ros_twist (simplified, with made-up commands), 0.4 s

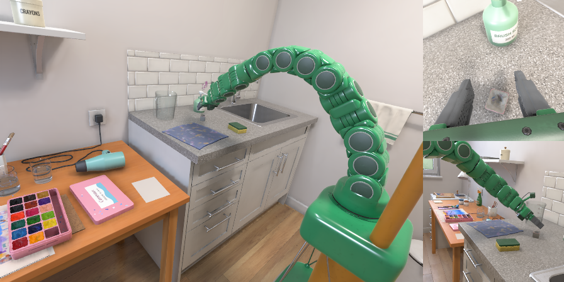R 916 -3 988, 73 -32 -61, -40 -92 1, 59. Camera 0 903 1340, 62 -68 -40, -69 -71 13

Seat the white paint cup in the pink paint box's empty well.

twist: {linear: {x: -0.003, y: -0.004, z: 0.007}, angular: {x: 0.00, y: 0.03, z: 0.89}}
gripper: {position: 0.062}
